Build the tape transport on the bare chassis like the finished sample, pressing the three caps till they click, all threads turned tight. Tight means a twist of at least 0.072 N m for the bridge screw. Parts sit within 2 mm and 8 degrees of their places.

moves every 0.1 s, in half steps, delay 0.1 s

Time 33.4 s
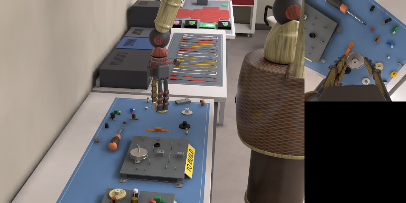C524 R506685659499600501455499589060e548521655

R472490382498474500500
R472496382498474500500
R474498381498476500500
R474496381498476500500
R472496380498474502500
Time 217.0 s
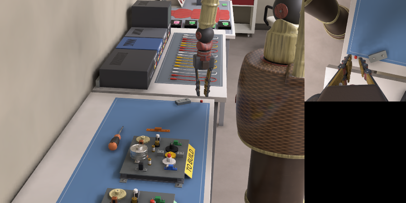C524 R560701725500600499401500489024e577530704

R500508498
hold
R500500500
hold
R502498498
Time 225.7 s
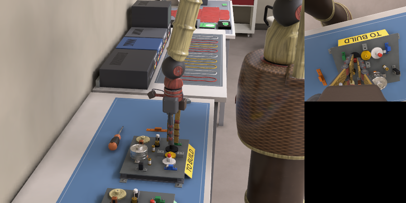C524 R518696602500600500468500405011e552529615

hold
hold
R502498500502500500510
R502498500502500500507
hold
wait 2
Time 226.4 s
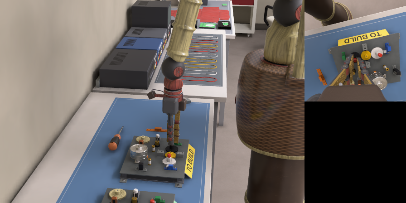C524 R518697602500600501468501405012e552529615

hold
R502494502
R502486502
R502478502
R504480500
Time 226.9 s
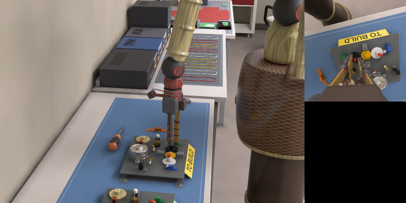C524 R518696602500600501468501405018e553528615

hold
hold
R500498502500500500482
hold
hold
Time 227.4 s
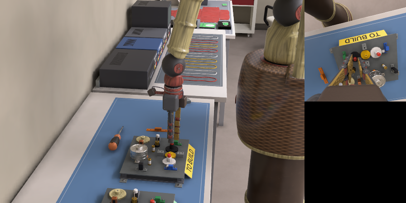C524 R518694602500600501468501405018e554527615

hold
hold
hold
hold
R502500504
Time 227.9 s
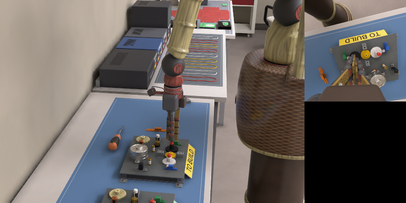C524 R518694602500600501468501405000e554527615

R504506506
R504512504
R502516502
R502518502
R502524502
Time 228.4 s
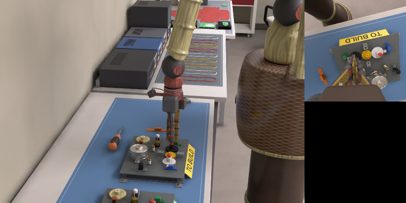C524 R518696603500600501468501405000e552528615

R502528502
R502532502
hold
hold
hold
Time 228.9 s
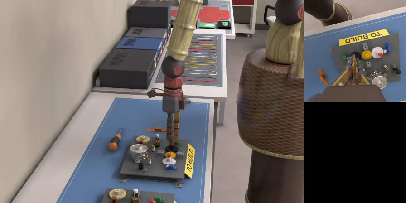C524 R518696603500600501468501405000e552529615

R502514502
R502494502500502502517
R502474508500510502500
R499456516500522502500
R503456530500544500500
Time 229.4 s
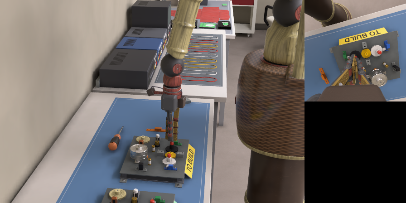C524 R517693603500600501463501407000e553527616

R498466542500566500500
R494480548500578500500
R490488548500580500500
R490492548500580500500
R490492548500582500500
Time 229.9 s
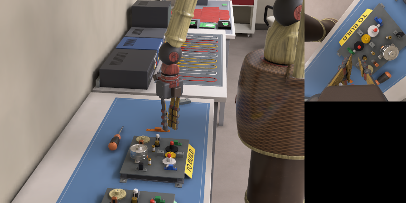C524 R516687614500600500415500447023e555521624

R492494550500582500500
R492496550502582500500
R492496548502580500500
R492496548500580500500
R492498550500582500500
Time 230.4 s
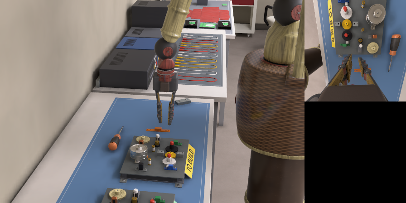C524 R512686627501600500402501518023e553521632

R492498550502582500500
R492500548502582500500
R490504548500582500500
R490508548500582502500
R492512548502580502500
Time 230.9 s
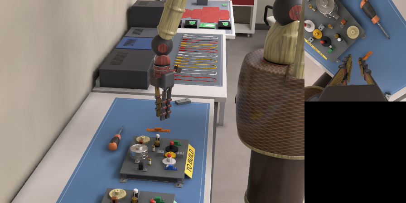C524 R509688639501600499441501581023e551522641

R494520548502578500500
R492528546500574500500
R492540538500564500500
R495548530500550500500
R499544518502528500500
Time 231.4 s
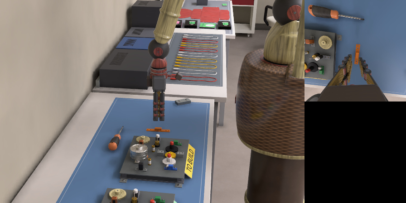C524 R507696650501600499502501600023e547528648

R504530506502512502500
R504516500
R504506500
hold
R502498502
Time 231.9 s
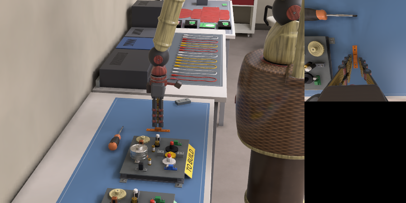C524 R507703652500600500512500599023e543535650

hold
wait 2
R502510500
R502522500
R504526502
R500518502500500500500
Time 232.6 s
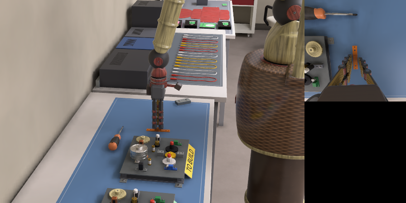C524 R507705652500600500511500599023e542538650

hold
R504500500
hold
hold
R502496502498500500477
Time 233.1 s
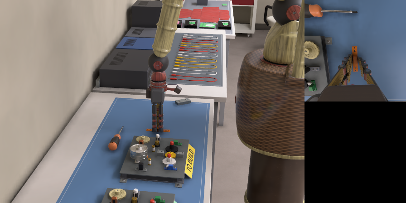C524 R507708652501600500511500599023e541540650

hold
R500496502500500500500
R502496500
hold
hold
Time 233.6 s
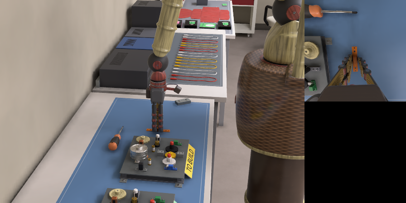C524 R506708652501600500511500599021e540540650

hold
hold
hold
hold
R502478500
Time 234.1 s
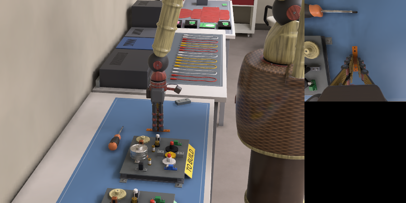C524 R507708652501600500511500599011e540540650

R502454496
R505424482e533446486
R510408464e545436474
R515414433
R521434405500502498500
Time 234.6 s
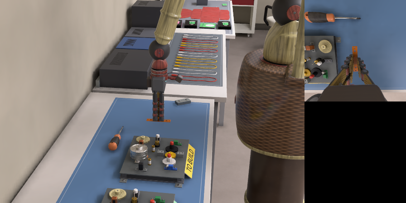C524 R507692647500600500511500599011e548529647

R522464385
R522484377498502500500
R524496375498504500500
R526500377
R526504381
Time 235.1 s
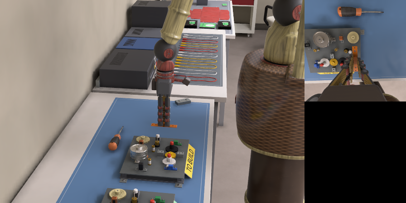C524 R512686616500600501514499599011e555521628

R523510389496502500500
R520520409
R515528433498502500500
R510530462
R505526486
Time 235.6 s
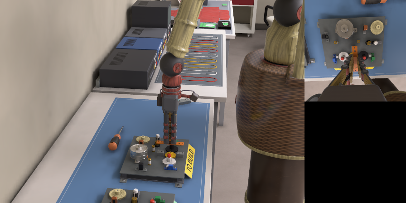C524 R516691592500600501515499599011e557526611

R504518500
R504508502
R504502502
R504500500
hold
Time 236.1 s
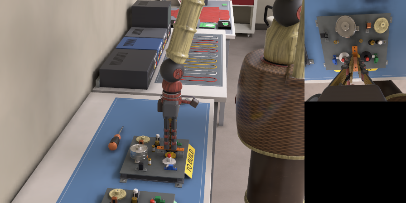C524 R517695591500600500515500599011e555529609

hold
hold
R502496502
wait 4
R502498502
R502500502
R502502502
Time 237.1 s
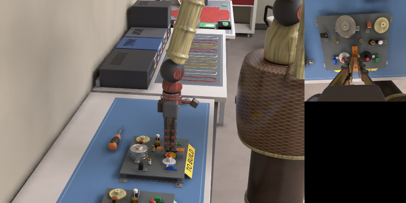C524 R517695591500600500515500599011e555530609

hold
R502500502498500500500
R502500500
R502502500
R502502500
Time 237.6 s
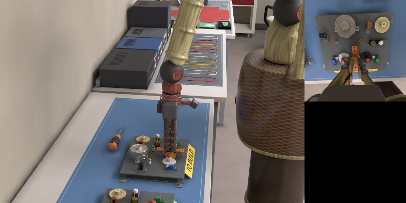C524 R517696591500600500515500599011e554531610

R502504502
R502502502
R502500502
hold
hold
hold
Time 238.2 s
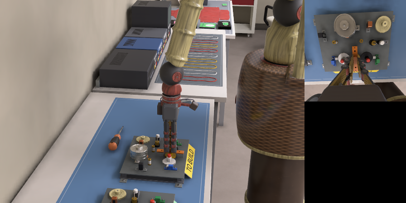C524 R517698591501600500515500599011e553532609

R502500500
R502504500
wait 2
R502500502500500500510
R502500502500500500506
hold
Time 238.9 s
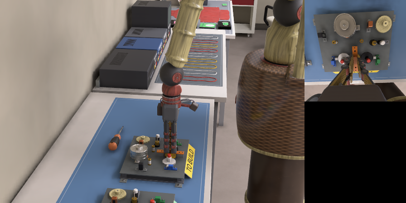C524 R517698591500600500515500599011e553532609

hold
R504492502
R504476502
R504460504500502500500
R507452524500506500503
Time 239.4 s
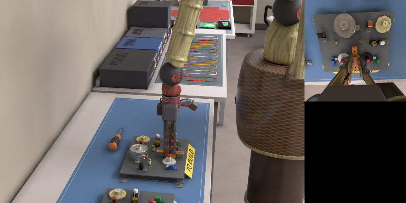C524 R516697591501600500515500599017e554531609

R512454551500512500500
R518466589500520500500
R522480617500526500500
R526492631502530500500
R524496631502532500500
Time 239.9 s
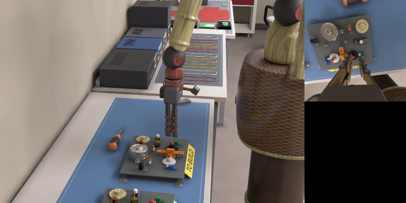C524 R520688608500600499529501596020e557522621

R526498629502532500500
R526498631502530498500
R526498631502530500500
R526498633502532500500
R526498633502532500500
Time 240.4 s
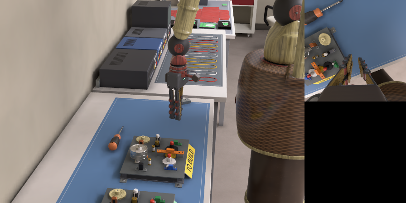C524 R526688642500600499554501584020e558519644

R526498633502530500500
R526498633504530500500
R524498633504532498500
R524498633502532498500
R524498633502530500500
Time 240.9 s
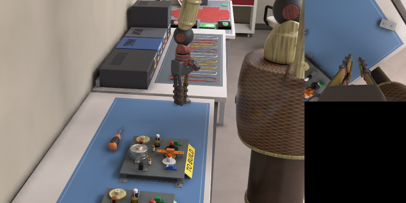C524 R532688677500600499576501565020e562519667

R526498633502530500500
R526500631504530500500
R524510627504530498500
R522524617502528498500
R518542591502522498500
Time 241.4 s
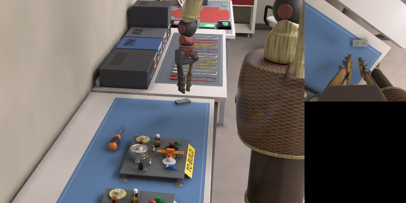C524 R538689710500600499591501542020e569522689

R511550561504514500500
R505544530504508500500
R502532510
R500518500
R500508498
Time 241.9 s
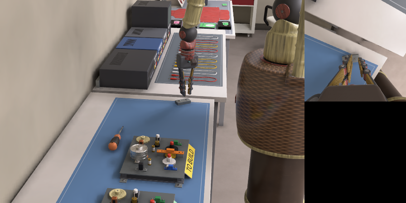C524 R541700725500600499595500531020e568533700

R500500500
hold
R502498498
hold
hold
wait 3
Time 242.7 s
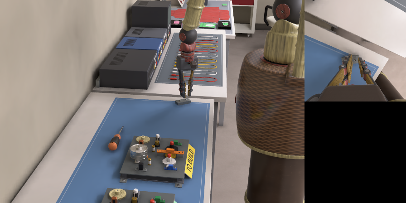C524 R541702725500600500595500531020e567534701

R500498496
R500498494
hold
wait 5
R500506500
R500516500
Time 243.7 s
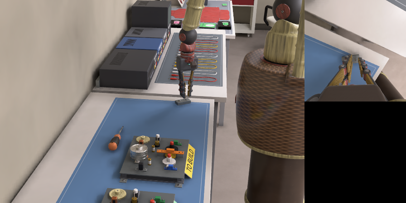C524 R541702725500600500595500531020e567534700

R502520500
R502514500
R502506498
hold
R502500496500500500490
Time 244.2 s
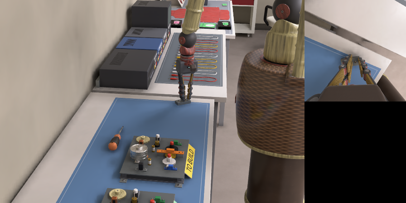C524 R540706725500600500595500531020e566538702

R502500496500500500490
R502500496500500500490
hold
R502500498500500500483
R502498498
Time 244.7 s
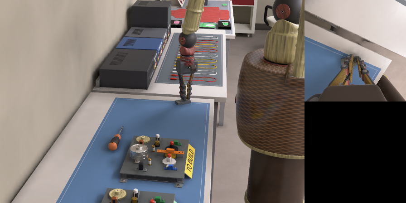C524 R540706725500600500595500531011e566538702

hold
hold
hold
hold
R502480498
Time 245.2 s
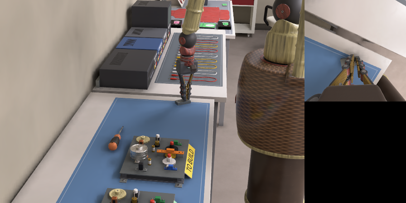C524 R541706725500600500595500531007e566538702

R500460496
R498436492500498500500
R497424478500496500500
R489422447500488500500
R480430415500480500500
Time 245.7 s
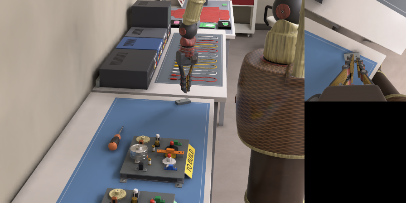C524 R540693722500600500594500533007e569528697

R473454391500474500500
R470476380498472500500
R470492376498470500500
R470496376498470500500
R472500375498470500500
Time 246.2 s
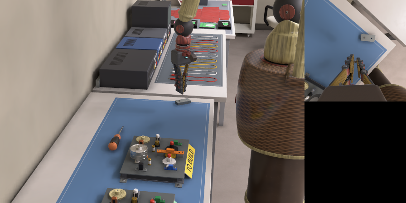C524 R532685693500600501584499555008e566518678

R472498377496472500500
R472498377496472500500
R472498377498470500500
R472500377498470500500
R472500377496470502500
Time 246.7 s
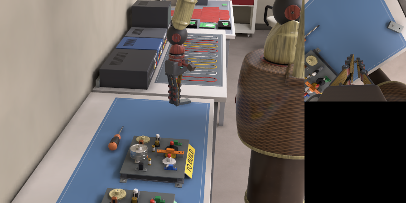C524 R524685661501600502566498575008e560517657

R472500377496470502500
R472498377498470500500
R472498377498470500500
R472498377496470500500
R472498379496472500500
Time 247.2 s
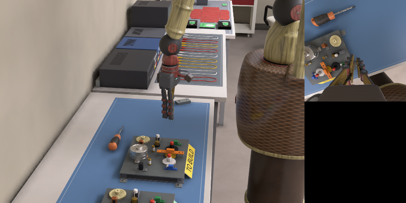C524 R516685629500600501544499590008e556519636

R472500379498472500500
R472506382498472500500
R475512391498472500500
R480524413496478502500
R487532437496484502500
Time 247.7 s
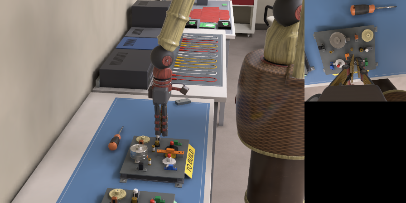C524 R508687599501600502520498598008e554524617

R496534468
R498528490
R502518500
R502508500500500500500
R502502500
